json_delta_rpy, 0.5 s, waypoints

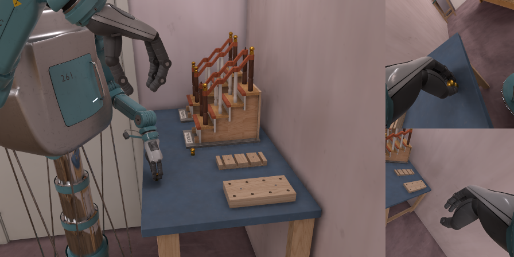R 550 -359 1433, 3 7 -100, 71 70 7, 25, tips 15 27 124, 24 67 126, 7 67 126. L 282 138 895, 0 0 -100, -73 69 1, 11, tips 15 -34 124, 24 -60 125, 6 -60 125. Base. Camera 825 -829 1597, -33 84 -42, 94 35 -4

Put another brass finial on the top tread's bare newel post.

{"right": {"position": {"x": 0.6, "y": 0.1, "z": -0.3}, "thumb": {"thumb_x": 0.1, "thumb_y": 0.2, "thumb_z": 0.0}, "index": {"index_x": -0.4, "index_y": 0.3, "index_z": -0.4}, "middle": {"middle_x": 0.0, "middle_y": -0.1, "middle_z": 0.0}}, "left": {"position": {"x": 1.2, "y": 2.6, "z": 12.0}, "rotation": {"roll": -0.2, "pitch": -0.4, "yaw": 0.0}, "grip": 0.00, "thumb": {"thumb_x": 0.7, "thumb_y": -8.2, "thumb_z": -2.3}, "index": {"index_x": -0.6, "index_y": 2.5, "index_z": -0.9}, "middle": {"middle_x": 0.0, "middle_y": 3.4, "middle_z": -1.0}}, "base": {"forward": 0.0, "left": 0.1, "turn_left": 0.0}}
